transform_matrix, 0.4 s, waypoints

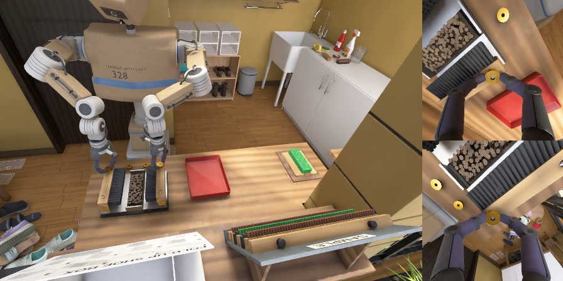R 432 -105 918, 0 0 -100, 79 -61 0, 22, tips 0 -19 146, 0 20 146. L 419 119 919, 0 0 -100, -85 52 0, 22, tips 0 20 145, 0 -19 146. Base. Camera 1091 217 1689, -72 13 -68, 11 99 8
right matrix: 0.613 0.790 -0.002 0.432 0.790 -0.613 0.001 -0.105 -0.001 -0.002 -1.000 0.918; gripper: 0.022; thumb: 0.000 -0.019 0.146; index: 0.000 0.020 0.146
left matrix: -0.520 -0.854 0.000 0.419 -0.854 0.520 0.003 0.119 -0.002 0.001 -1.000 0.919; gripper: 0.022; thumb: 0.000 0.020 0.145; index: 0.000 -0.019 0.146
base: 0.000 0.000 0.000

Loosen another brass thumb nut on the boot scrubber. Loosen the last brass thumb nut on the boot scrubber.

right matrix: 0.339 0.941 -0.004 0.432 0.941 -0.339 0.000 -0.104 -0.002 -0.003 -1.000 0.918; gripper: 0.008; thumb: 0.000 -0.005 0.140; index: 0.000 0.000 0.139
left matrix: -0.229 -0.973 -0.002 0.418 -0.973 0.229 0.000 0.119 0.000 0.002 -1.000 0.919; gripper: 0.008; thumb: 0.000 0.008 0.141; index: 0.000 -0.001 0.139
base: 0.000 0.000 0.001
